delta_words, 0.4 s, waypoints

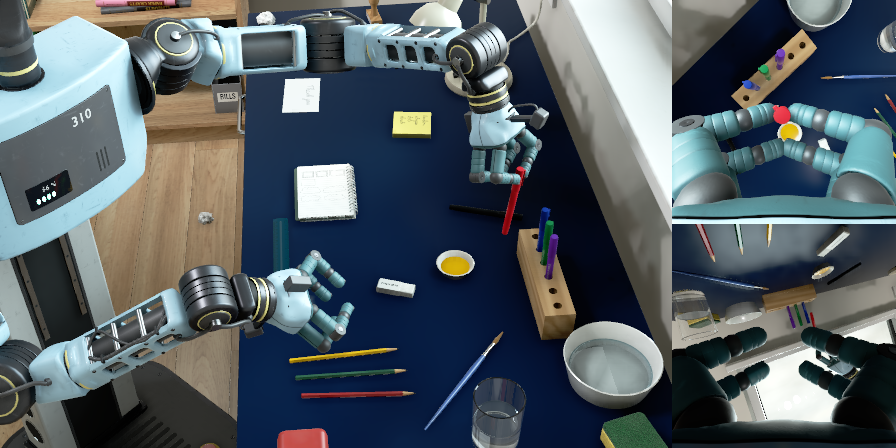R -25 993 959, 80 47 39, -28 -29 92, 26, tips 19 -21 109, 19 21 109, -19 21 109, -19 -21 109. L 233 947 1154, 26 92 -29, -64 -6 -77, 7, tips 19 10 108, 19 -13 108, -19 -5 107, -19 6 107. Camera 1150, -3 66 75, 100 4 0

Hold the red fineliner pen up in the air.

R right 18 up 11 away 5 tipaway 1 cw 1 tipright 3 open 1t500500500i500500500m500500500r500500500 L left 131 up 11 near 120 cw 14 tipleft 16 close 7t500494496i500509494m500507495r500493495
